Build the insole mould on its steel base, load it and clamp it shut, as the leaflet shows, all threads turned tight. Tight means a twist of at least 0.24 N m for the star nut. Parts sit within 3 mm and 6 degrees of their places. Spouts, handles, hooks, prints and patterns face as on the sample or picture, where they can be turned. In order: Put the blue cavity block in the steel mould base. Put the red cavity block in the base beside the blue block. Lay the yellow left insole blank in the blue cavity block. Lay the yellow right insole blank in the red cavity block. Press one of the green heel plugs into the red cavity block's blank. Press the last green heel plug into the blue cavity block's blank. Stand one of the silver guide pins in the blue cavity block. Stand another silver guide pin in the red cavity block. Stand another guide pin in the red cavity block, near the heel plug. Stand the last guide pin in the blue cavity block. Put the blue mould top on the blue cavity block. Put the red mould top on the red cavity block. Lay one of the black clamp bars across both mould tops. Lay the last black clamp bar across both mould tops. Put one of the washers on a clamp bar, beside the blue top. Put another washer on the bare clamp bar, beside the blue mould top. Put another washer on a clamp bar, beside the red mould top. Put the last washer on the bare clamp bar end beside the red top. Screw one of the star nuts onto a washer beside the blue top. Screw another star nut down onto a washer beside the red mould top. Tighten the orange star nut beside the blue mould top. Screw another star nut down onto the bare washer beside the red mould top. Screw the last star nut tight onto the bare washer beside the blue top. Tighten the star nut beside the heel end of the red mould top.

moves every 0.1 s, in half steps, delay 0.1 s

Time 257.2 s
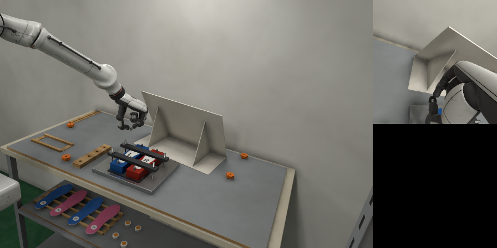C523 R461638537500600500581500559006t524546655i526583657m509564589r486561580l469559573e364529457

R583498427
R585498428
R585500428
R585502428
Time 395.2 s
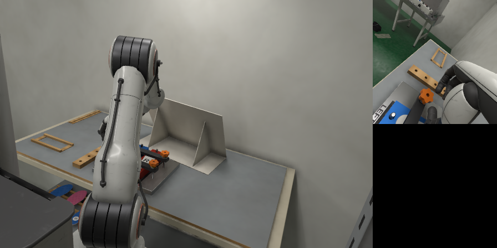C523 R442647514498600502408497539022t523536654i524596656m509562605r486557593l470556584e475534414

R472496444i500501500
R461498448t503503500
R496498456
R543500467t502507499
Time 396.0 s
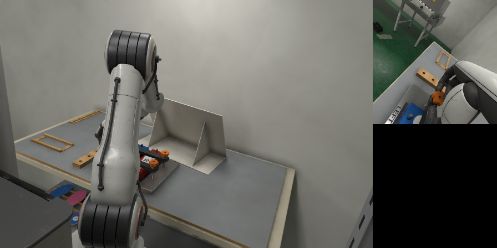C523 R446647509498600503408497539024t524537655i524601657m509562605r486557593l470556584e476532410

R503498540i500495499
R452498528
R448500492i500499500
R471498456
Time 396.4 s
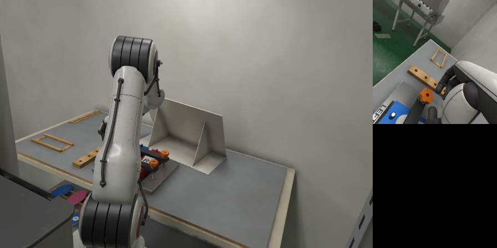C523 R442647514498600502408497539022t523536654i524596656m509562605r486557593l470556584e475534414

R473496442i500501500
R461498448r500500501
R496500456t504506499
R543500467t503507498
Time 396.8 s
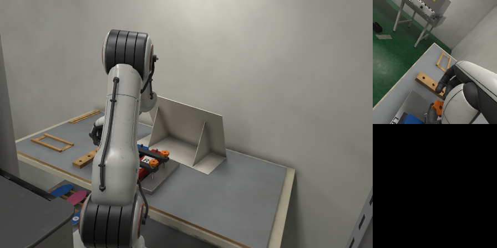C523 R438647504498600503408497539024t524535655i524597656m509562605r486557594l470556584e474530406

R551498504t501502499
R528498539
R529500552t499499501
R540498548i500497500
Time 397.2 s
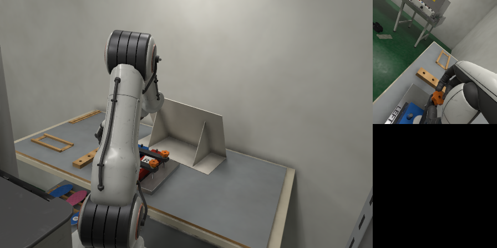C523 R447647510498600503408497539024t524537654i523601657m509562605r486557594l470556585e476532410

R503498542i500495499
R452500528i500495499
R448500492i500499500
R471498456
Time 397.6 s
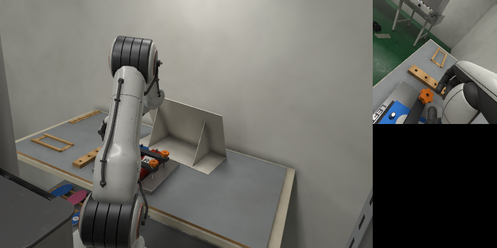C523 R442648514498600502408497539022t523536655i524596656m509562605r486557594l470556585e475534414

R473496442i500501500
R461498446
R496498456t504506498
R544500463t503507498
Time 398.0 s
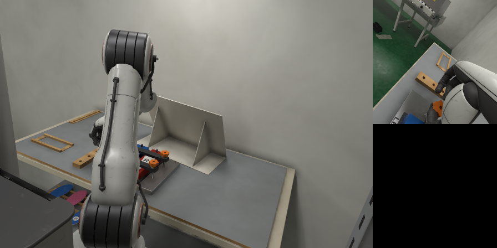C523 R438647504498600503408497539023t524535655i524597656m509562605r486557594l470556585e474530406

R547498476t501502499
Rt499500500
R500498498
hold
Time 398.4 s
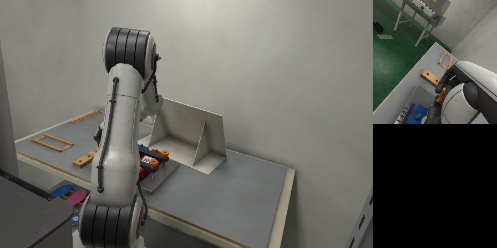C523 R444647501497600503408496539022t524537654i524597656m509562605r486557594l470556585e475529404

R501498502
R503498523
R510498545
R529498552
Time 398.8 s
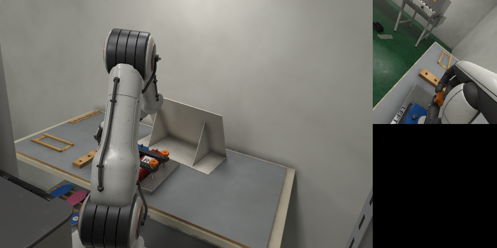C523 R444647506498600503408497539023t524537654i524599657m509562605r486557594l470556585e475531408

R547498546
R539498526i500495499
Ri500495499
Ri500499500
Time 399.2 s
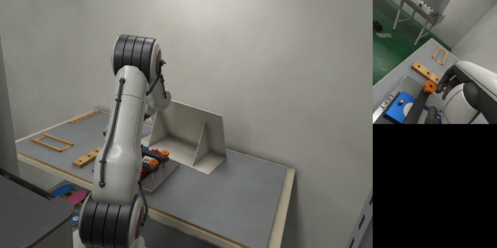C523 R451647512498600503408497539022t524537654i524596656m509562605r486557594l470556585e478534413

hold
Ri500501500
hold
R483498504
R451500517
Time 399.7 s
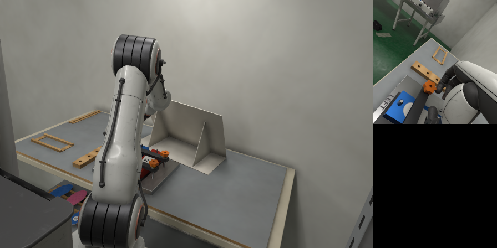C523 R449647513498600503408497540022t523537654i524597656m509562605r486557594l470556585e477534413

R443500505
R464498469
R478496445
R464498442t503501500
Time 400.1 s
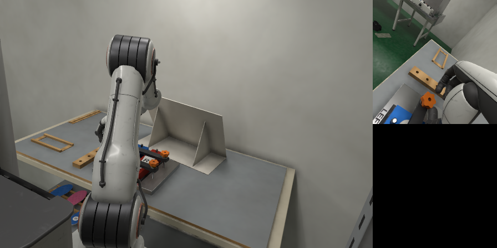C523 R442648511498600503408497539025t521534655i524597656m509562605r486557594l470556585e474532410

R477500451t504504500
R524500458t503506499
R555498484
R540496524t500501500
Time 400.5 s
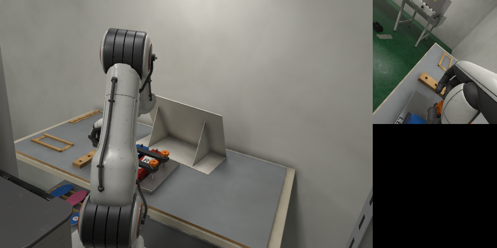C523 R443648502498600504408496539022t525537655i524597656m509562605r486557594l470556585e475530404

R526498547t499499500
R541498553t499499500
R529498544i500496499
R479500536i500494499
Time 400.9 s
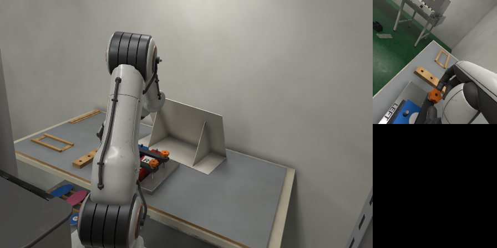C523 R449647511498600503408497539024t524536655i523600657m509562605r486557594l470556585e477534413

R448500510
R461498472i500499500
R475496447i500501500
R464496442
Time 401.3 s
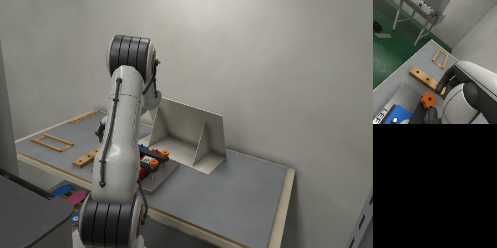C523 R441648509498600503408497539026t521532655i524596656m509562605r486557594l470556585e474532410

R477498451t504505499
R526498459t503507499
R555498484t501503499
R540498524t499500500
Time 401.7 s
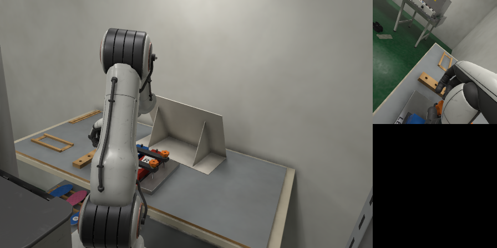C523 R442648501498600504408497540022t525537655i524597657m509562605r486557594l470556585e475530404

R525500549t499499500
R541500553
R529498544i500496499
R477498536i500494498
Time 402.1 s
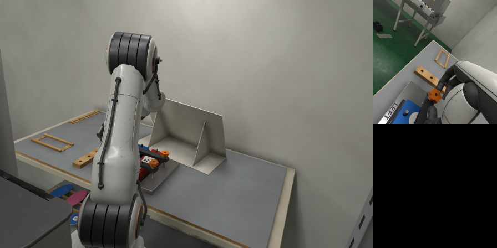C523 R449648511498600503408497539024t524536655i523600657m509562605r486557594l470556585e477534413

R446498510i500497499
R462500470i500499500
R477498447i500500501
R462498444
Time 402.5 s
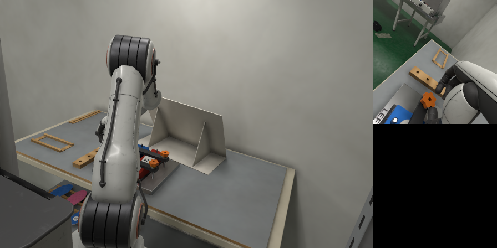C523 R441648509498600503408497539026t521533655i524596656m509562605r486557594l470556585e474532410

R477498451t504504499i500501500
R526498459t503507499
R555498484
R540498524t499500500
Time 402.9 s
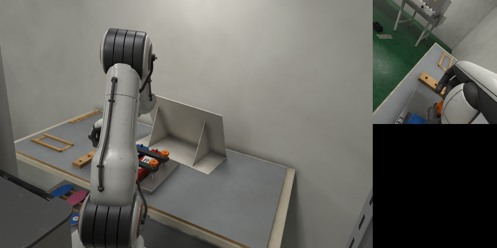C523 R442648502498600504408497540022t525537655i524597656m509562605r486557594l470556585e475530404

R525500549t499499500
R541498553
R527498543i500495499
R477500536
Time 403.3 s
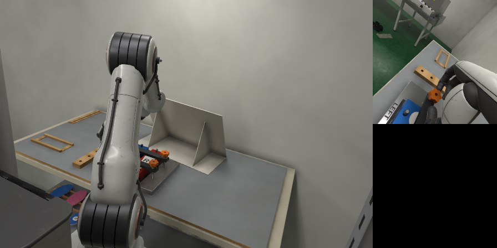C523 R449648511498600503408497539024t524537655i523601657m509562605r486557594l470556585e477534413

R446500512
R461498472
R475496447i500501500
R464498442
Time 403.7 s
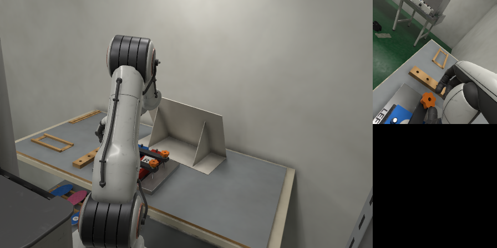C523 R442648511498600503408497539025t521534655i524596656m509562605r486557594l470556585e474532410

R477500451t504505499
R526498459t503507498
R555498484
R540498524t499500500
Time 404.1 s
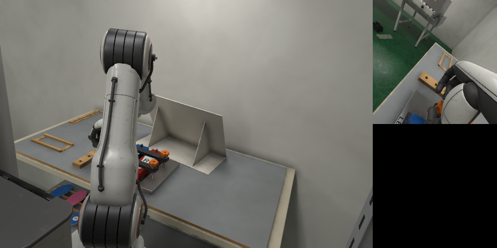C523 R442648502498600504408497539022t525537654i524597656m509562605r486557594l470556585e475530405

R525498549
R541498553
R547498536i500496499
R531500516i500493499
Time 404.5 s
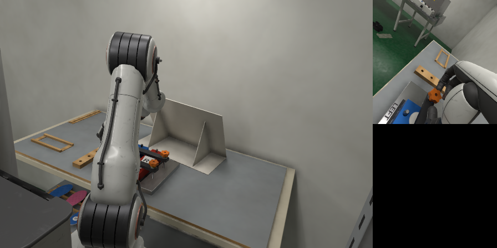C523 R449648511498600503408497539024t524537654i523602657m509562605r486557594l470556585e477533412

hold
Ri500497500
hold
hold
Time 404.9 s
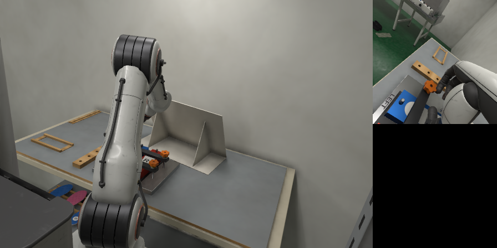C523 R451648512498600503408497540021t523537654i524596656m509562605r486557594l470556585e478534413

hold
R501498496
hold
Ri500500499
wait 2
R465498510
R436498518i500501500
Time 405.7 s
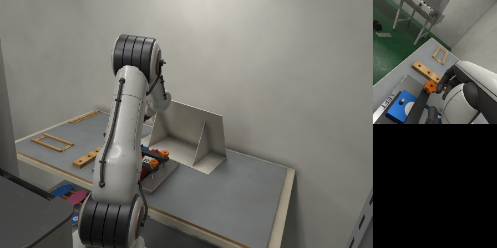C523 R449648513497600503408497540021t523537654i524596656m509562605r486557594l470556585e477534413

R445498491
R475496457i500501501
R473496442t502500500
R461498446t504502500
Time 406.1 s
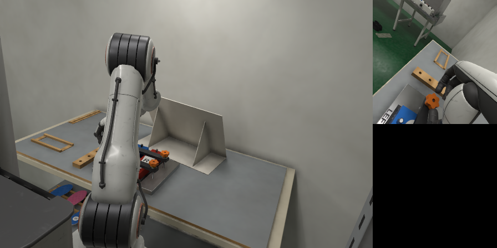C523 R440648508498600503408497539027t521532655i524597656m509562605r486557594l470556585e474532409

R498498454t505505499
R547498468t503505499
R552498504t500501500
R530498538
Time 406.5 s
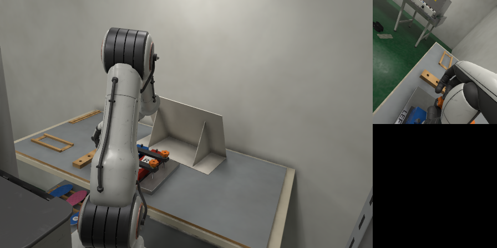C523 R444648502497600504408496540022t525537655i524597657m509562605r486557594l470556585e475530405

R529498552
R545496554
R524500538i499495498
R486500517i500493498
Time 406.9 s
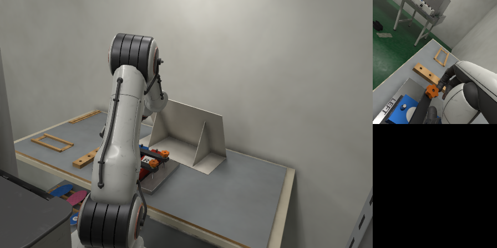C523 R449648513497600503408497539022t524536655i524597656m509562605r486557594l470556585e477534413

R464498485i500498499
R470498460
R485496468i500501500
R495496486
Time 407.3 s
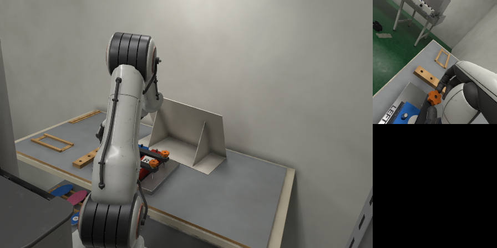C523 R443648508498600503408497539022t524537655i524597656m509562605r486557594l470556585e475532409

hold
hold
R502498499
hold
R502498499
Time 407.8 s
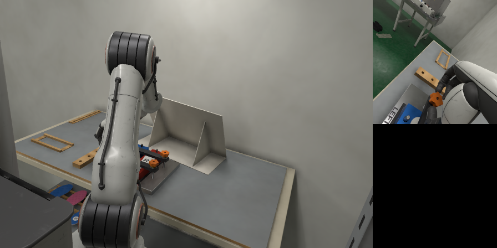C523 R443648508498600503408497539022t524537655i524597656m509562605r486557594l470556585e475532409

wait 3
R500498502t500506500i500495501
R500498502500502500500t500510500i501490501
R500498500t500505498i501496498m500500499r500500498l500500499
R500496498502502500500t501511495i502491494m500500496r500500496l500500497
